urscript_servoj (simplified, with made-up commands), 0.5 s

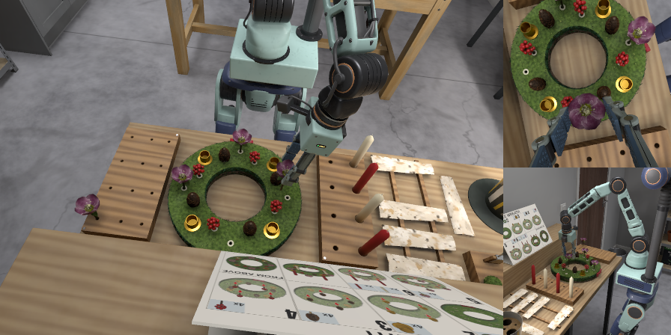R joints -9 23 12 109 -20 55 121, 459 93 149, 1 -21 -98, -100 -4 0, 54. Torso joints 426. Base. Camera 853 7 716, -56 0 -83, -11 99 7
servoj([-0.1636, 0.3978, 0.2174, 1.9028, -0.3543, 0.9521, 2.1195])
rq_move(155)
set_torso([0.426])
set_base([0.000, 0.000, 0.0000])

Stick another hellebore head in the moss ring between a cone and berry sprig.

servoj([-0.2088, 0.4348, 0.2208, 1.8936, -0.3601, 0.9312, 2.1742])
rq_move(165)
